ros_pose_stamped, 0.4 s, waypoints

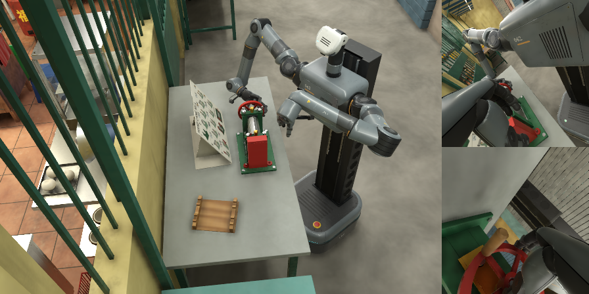R 244 -317 141, 53 85 0, -81 50 -30, 78, tips 16 -1 125, 28 94 127, 6 93 125, -14 43 57. L 363 46 356, 1 0 -100, 58 82 0, 42, tips 17 -17 123, 26 -76 125, 6 -77 124, -13 -40 67. Base. Camera 1216 904 1547, -35 -59 -73, -80 59 -9
right_pose: {position: {x: 0.2443, y: -0.3169, z: 0.1408}, orientation: {x: -0.434, y: 0.556, z: 0.246, w: 0.664}}
right_gripper: {position: 0.0778}
right_thumb: {thumb_x: 0.0158, thumb_y: -0.0007, thumb_z: 0.1247}
right_index: {index_x: 0.0278, index_y: 0.0940, index_z: 0.1268}
right_middle: {middle_x: 0.0056, middle_y: 0.0932, middle_z: 0.1250}
right_ring: {ring_x: -0.0136, ring_y: 0.0429, ring_z: 0.0568}
left_pose: {position: {x: 0.3627, y: 0.0456, z: 0.3559}, orientation: {x: 0.302, y: 0.953, z: 0.000, w: 0.003}}
left_gripper: {position: 0.0424}
left_thumb: {thumb_x: 0.0169, thumb_y: -0.0173, thumb_z: 0.1235}
left_index: {index_x: 0.0262, index_y: -0.0758, index_z: 0.1248}
left_middle: {middle_x: 0.0056, middle_y: -0.0766, middle_z: 0.1242}
left_ring: {ring_x: -0.0131, ring_y: -0.0401, ring_z: 0.0667}
base: {forward: 0.0000, left: 0.0000, turn_left: 0.000}

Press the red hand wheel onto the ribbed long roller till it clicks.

right_pose: {position: {x: 0.2526, y: -0.3035, z: 0.1426}, orientation: {x: -0.435, y: 0.555, z: 0.245, w: 0.665}}
right_gripper: {position: 0.0628}
right_thumb: {thumb_x: 0.0198, thumb_y: 0.0537, thumb_z: 0.1172}
right_index: {index_x: 0.0260, index_y: 0.0697, index_z: 0.1276}
right_middle: {middle_x: 0.0056, middle_y: 0.0627, middle_z: 0.1190}
right_ring: {ring_x: -0.0134, ring_y: 0.0424, ring_z: 0.0564}
left_pose: {position: {x: 0.3638, y: 0.0469, z: 0.3555}, orientation: {x: 0.302, y: 0.953, z: -0.001, w: 0.003}}
left_thumb: {thumb_x: 0.0169, thumb_y: -0.0160, thumb_z: 0.1235}
left_index: {index_x: 0.0262, index_y: -0.0756, index_z: 0.1248}
left_ring: {ring_x: -0.0133, ring_y: -0.0402, ring_z: 0.0659}
base: {forward: -0.0001, left: 0.0000, turn_left: -0.001}
